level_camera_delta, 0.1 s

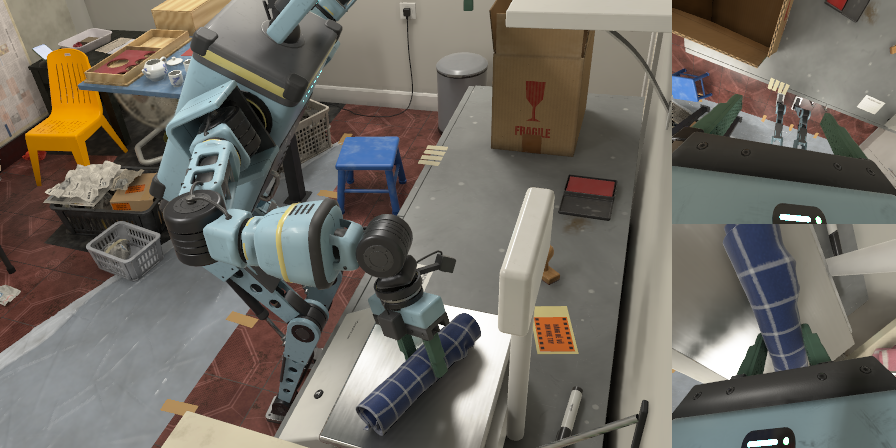R 45 780 681, 22 95 -21, 67 -31 -68, 46. L 243 502 1483, 0 100 0, -24 0 -97, 110. Base. Camera 921, -7 59 80, 99 12 0

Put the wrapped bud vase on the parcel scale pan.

R489509512500500500490 L500500500 B500500500
